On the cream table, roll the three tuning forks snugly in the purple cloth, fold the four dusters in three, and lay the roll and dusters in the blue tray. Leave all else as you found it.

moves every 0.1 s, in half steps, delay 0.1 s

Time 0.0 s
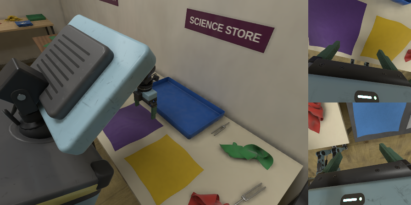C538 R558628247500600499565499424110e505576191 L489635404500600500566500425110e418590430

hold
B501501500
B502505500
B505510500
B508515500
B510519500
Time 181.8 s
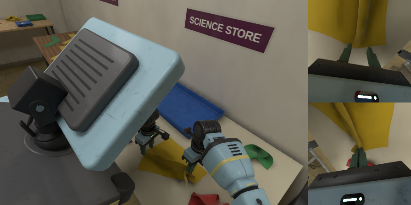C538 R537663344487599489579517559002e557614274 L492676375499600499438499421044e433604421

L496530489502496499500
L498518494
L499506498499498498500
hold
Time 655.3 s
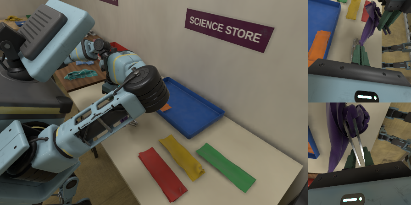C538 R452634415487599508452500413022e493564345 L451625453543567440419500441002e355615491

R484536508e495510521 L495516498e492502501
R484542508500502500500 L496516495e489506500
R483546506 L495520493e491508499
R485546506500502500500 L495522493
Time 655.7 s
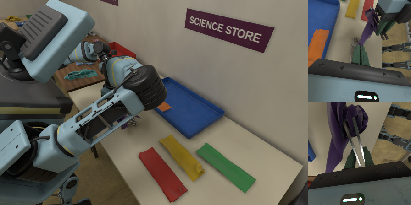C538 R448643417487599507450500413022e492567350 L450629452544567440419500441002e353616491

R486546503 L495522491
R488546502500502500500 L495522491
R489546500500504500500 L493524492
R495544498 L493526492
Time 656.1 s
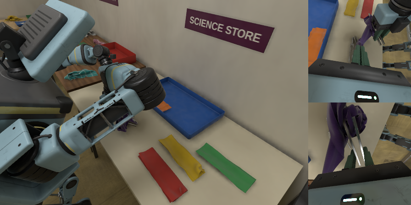C538 R445653418487599507449499414022e492572354 L449634450543567440419500441002e352618490

R498544494500502500500 L495526491
R497546493500504500500 L495528491503500501500
R498546490500504500500e501516508 L495530491
R499548487500504500500e499514509 L493532492503500501500
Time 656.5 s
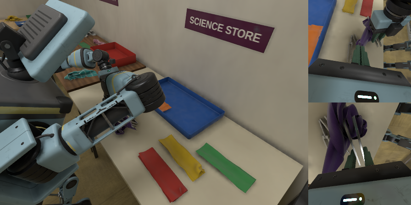C538 R445663417487599508447500415022e492576356 L448640448543568441419500441002e350621490

R501546487 L493534492503500501500
R502542489500504500500 L493532492503500503500
R502538489 L493528494
R503532490500504500500 L496522495503500501500
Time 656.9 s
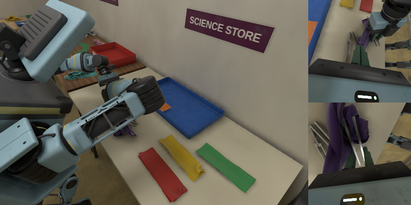C538 R445673414487599508445500416022e493580358 L447648446542570442419500442002e349624489

R503526490 L497516497
L497508499
hold
R501500497
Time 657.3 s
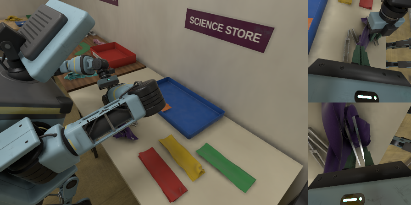C538 R445677413487599509445500417022e493582358 L446650445542571443419500442002e349625489

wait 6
R501502497
R501504497
R502506499
R502508499
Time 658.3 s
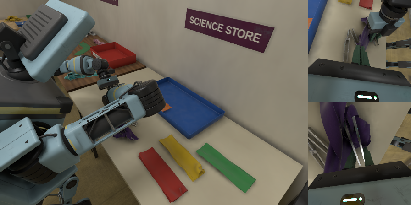C538 R445677413487599509445500417022e493582358 L446650445542571443419500442002e349625489

R501508497
R501508497
R501508497
R501508497 L500496504
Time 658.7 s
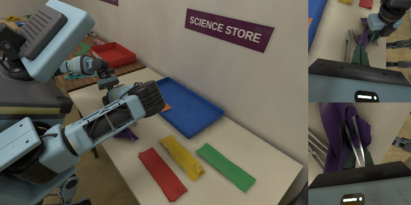C538 R445679413488599509445500417022e493583359 L446651445542571443419500442002e349625489

R501508497
hold
R501498497 L500500500
hold
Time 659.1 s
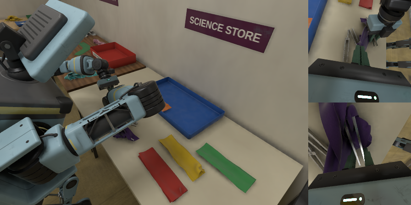C538 R445679413488599509445500417022e493583359 L446651445542571443419500442002e349625489

hold
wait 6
R500500500500500500500
hold
hold
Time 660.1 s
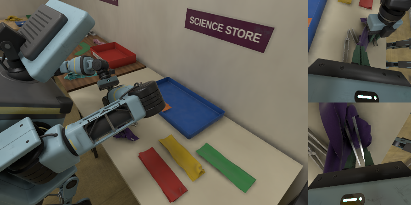C538 R445679413488599509445501416022e493583359 L446651444542571443419500442002e349625489

hold
hold
R501500497500502500516
hold
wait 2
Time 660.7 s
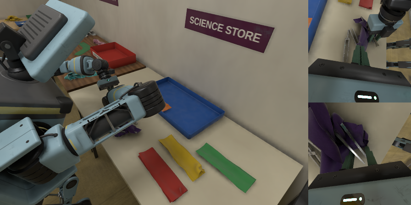C538 R445679413488599509445501417038e493583359 L446651445542571443419501442002e349625489

hold
hold
hold
hold
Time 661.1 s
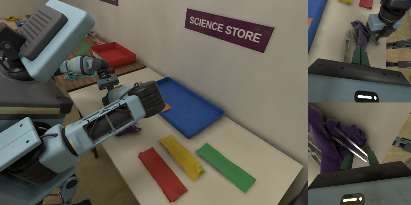C538 R445679413488599509445501417038e493583358 L446651445542571443419501442002e349625489

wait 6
R500484500498502501500 L498498505
R501466497 L495498510
R502458499 L494496513
R502460499 L494498511
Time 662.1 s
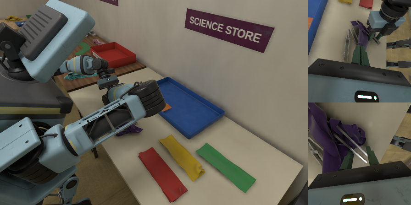C538 R445673413487599508444500417038e494580357 L445650447542571443419501442002e348625489

R502468499 L497498510
R507478495 L502500506
R515484490 L503502503
R523488482 L503502501
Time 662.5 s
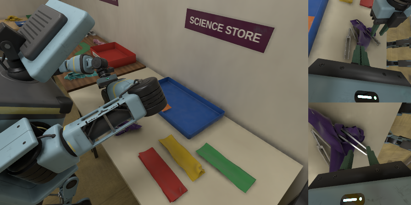C538 R446668412487599508444500417038e495577353 L445650448542571443419500442002e347624489

R533490474497500499500e511484468 L503502501
R542490471497500497500e514486463 L503504501
R546490469e517492455 L503504501
R550494464497502497500 L503506501
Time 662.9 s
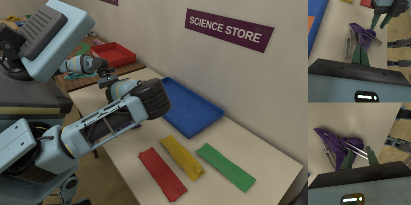C538 R454665407489599507444500417038e498575345 L446651448542571443419501442002e348625489

R552494463497502497500 L503506501
R551494465497500497500 L501504504
R549496466 L501504502
R545498468499500496500 L501504502
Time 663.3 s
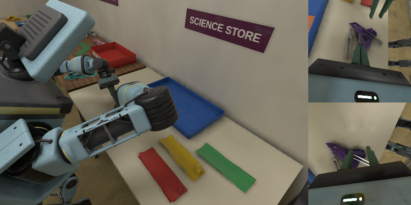C538 R465664399490599505443499418038e502575334 L446652449542571443419500442002e348625489

R539498472e504492466 L503504501
R531498480497500499500e503496475
R517498489 L500502500
R507500495
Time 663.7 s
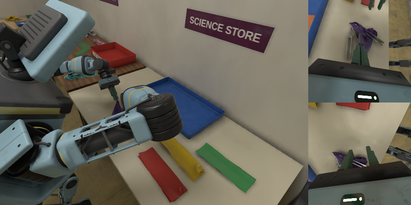C538 R472664394492600504443498418038e503575328 L446652449542571443419500442002e348626489

hold
hold
R500502511501492497500
R500506522500484496497
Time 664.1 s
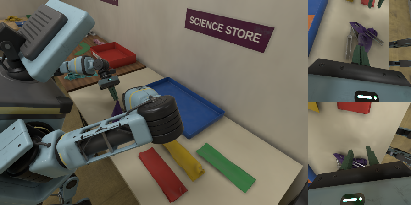C538 R473664394492600504444499417038e503575328 L446653449542571443419500442002e348626489

R500508528499478496500
R502510533499474496497
R503510535500468496500
R502510538500466494500
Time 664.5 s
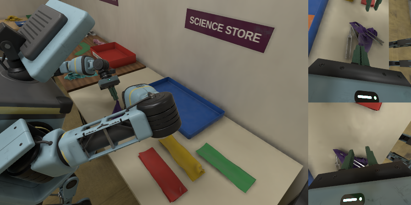C538 R473666400494600502459499409034e502577336 L446653449542571443419500442002e348626489

R502510540500468494500
R502512538500468494497e488506541
R503510535500470496500e486502537
R501508532500474496500e489506532
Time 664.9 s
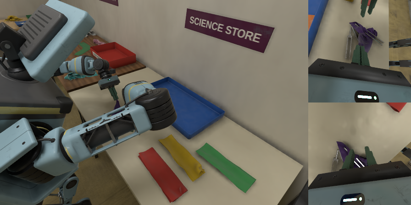C538 R473668408498600501483501401031e499579345 L446653449542571443419501442002e348625489

R501508525499480496500
R501504519499484498500
R500502511
hold
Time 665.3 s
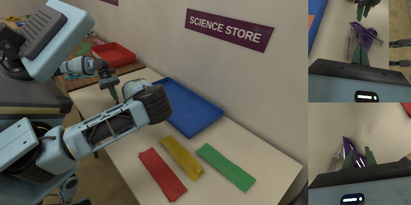C538 R474669413500600500497500400031e498580349 L446653449542571443419500442002e348625489

hold
R487500501501496497500
R475500503499492498500
R464500505500492500500
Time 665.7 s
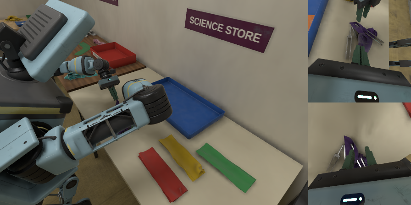C538 R472669413501600500499500400031e497580350 L446653449542571443419500442002e348625489

R460500507500490500500
R455500506500490500500
R453500507500490500503
R455500506500490500500
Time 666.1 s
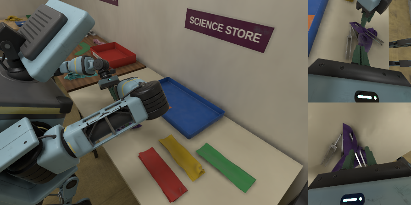C538 R463669415501600500506500400032e495580355 L446653449542571443419500442002e348625489

R460500507500490500500
R468500506500492500500e484492521
R474500504500494500500
R485500501
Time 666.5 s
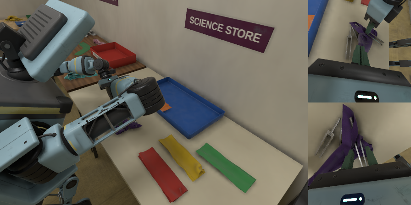C538 R455669416501600500513500401034e491579359 L446653449542571443419501442002e348625489

hold
hold
R498506501501500502497
R494510502501502502495
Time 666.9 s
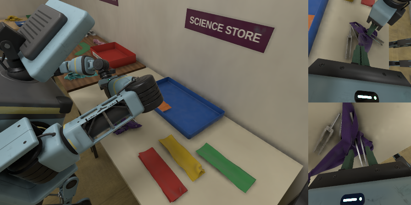C538 R454669416501600500514500401034e491579360 L446653449542571443419500442002e348625489

R494514502498504501500
R494514502498504501500
R496516501
R500516500
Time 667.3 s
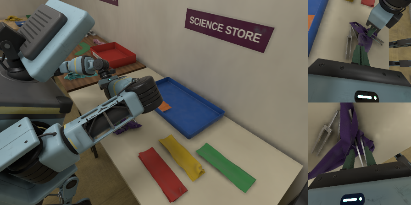C538 R453672417500600500511500401029e491581361 L446653449542571443419500442002e348625489

R500516500
R500516500
R500514500
R500510500
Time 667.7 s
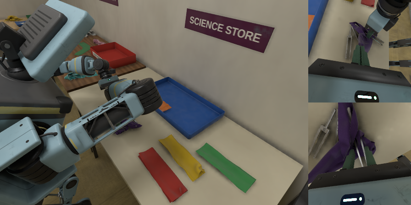C538 R453676417500600500511500401029e491584362 L446653449542571443419500442002e348625489

R500506500
hold
hold
hold
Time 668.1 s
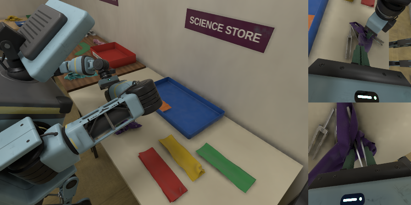C538 R453677417500600500511500401029e491584362 L446653449542571443419500442002e348625489

R500500500500500500492
hold
hold
hold
R500500500500500500490
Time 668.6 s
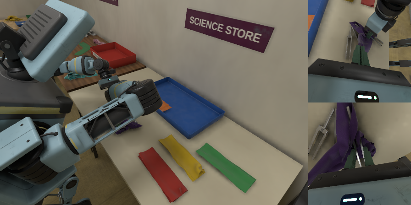C538 R453677417500600500511500401023e491584362 L446653449542571443419500442002e348625489

R500500500500500500490
R500500500500500500490
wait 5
R501488502 L499494503
R501476502 L499486503
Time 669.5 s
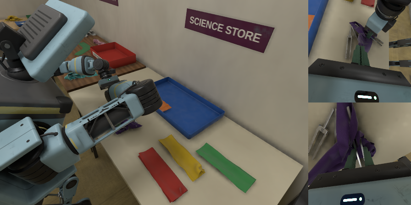C538 R453676417500600500511500401022e491584362 L446652449542571443419500442002e348625489

R503466501 L497480503
R502460499 L497480503
R502460499e501474487 L495482504
R502462499500498500500e498474490 L496482506
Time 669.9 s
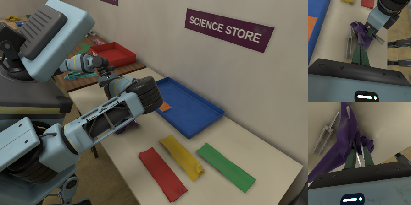C538 R453668417500600500512500401022e491579360 L445648450542571443419500442002e348624489

R504462499500492500500e499474487 L497480508497500499500
R506460498500486500500e502478484 L497478510
R505460496500480500500 L495480510497500499500
R505458496500476500500 L496478512495500498500
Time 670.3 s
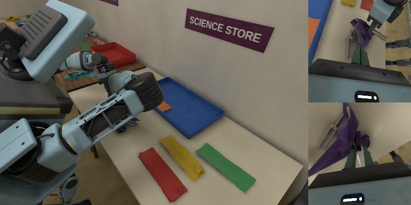C538 R454660416500600500521500402022e492575357 L445644452542569442419500442002e347622490

R505460496500474500500 L495480515495500498500
R505462496500474500500 L495482515495500498500
R506464493499474498500 L496484512497500497500
R506468493499474498500 L497486510497500497500
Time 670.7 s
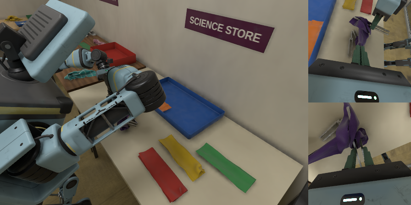C538 R455652415500600500540500408022e493572353 L444640455544566439419500442002e345622490

R505474496500478500500 L497488510497500497500
R503480497500484500500 L499492509497500497500
R502490499500490500500 L500496504497500499500
R502496499
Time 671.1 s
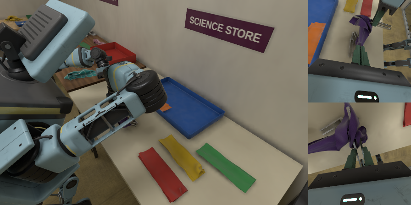C538 R456648414500600500551500414022e493571351 L443638456545564438419500442002e344622490

hold
hold
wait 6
L501500504
L503500507500502500500
